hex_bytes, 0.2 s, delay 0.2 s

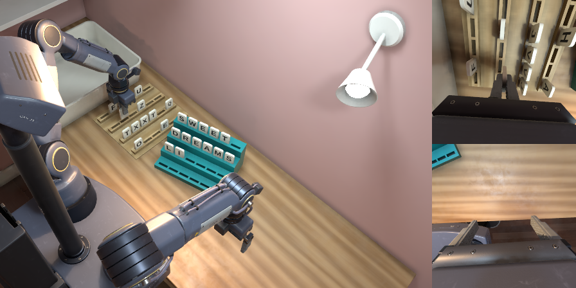R 96 1060 489, 0 100 0, 75 0 -67, 110. L -277 1251 1076, 0 100 0, 73 0 -69, 7. Base. Camera 1342, 5 80 60, 100 -6 0

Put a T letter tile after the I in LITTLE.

800800800800800800000755A6472C81281140DFFF800800800
